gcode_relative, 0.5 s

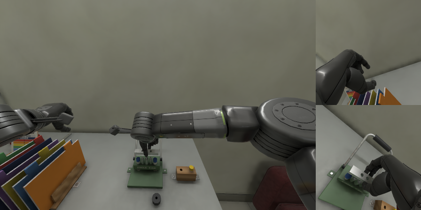R 556 64 122, -1 -1 -100, 100 -1 -1, 17, tips 15 31 124, 24 63 125, 5 63 125, -10 43 56, -22 42 51. L 544 366 274, 53 17 -83, -79 -24 -56, 22, tips 15 -21 124, 15 -72 126, 6 -43 74, -10 -40 66, -21 -39 60. Base. Camera 186 5 488, 93 2 -36, 2 -100 0

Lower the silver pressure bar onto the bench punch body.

T1 G91 G1 X-3.0 Y0.8 Z-7.3 A0.0 B0.0 C0.0 S2.5
T2 G91 G1 X0.0 Y0.0 Z0.0 A0.0 B0.0 C0.0 S21.9
